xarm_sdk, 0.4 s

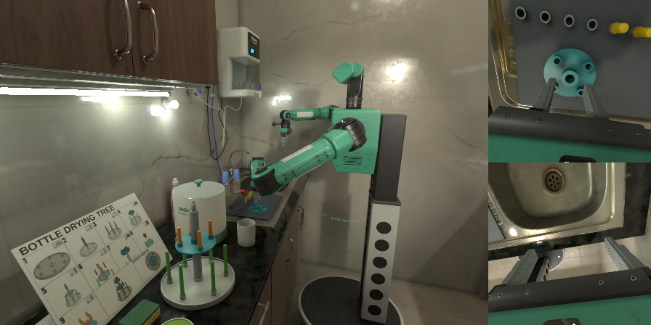R 476 -451 288, 0 1 -100, -1 -100 -1, 110. L 517 107 63, 0 1 -100, -4 -100 -1, 45. Base. Camera 120 1424 609, 33 -91 -23, -94 -34 -2
right.set_servo_cartesian([476.4, -451.1, 288.2, -179.7, 0.0, -0.7])
right.set_gripper_position(850)
left.set_servo_cartesian([517.0, 107.0, 62.6, -179.7, 0.0, -2.2])
left.set_gripper_position(344)
base.move(0.0, 0.0, 0.0)

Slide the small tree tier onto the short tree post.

right.set_servo_cartesian([476.4, -450.8, 288.4, -179.7, 0.0, -0.7])
left.set_servo_cartesian([517.2, 106.6, 27.1, -179.6, -0.1, -2.2])
base.move(0.0, 0.2, 0.0)
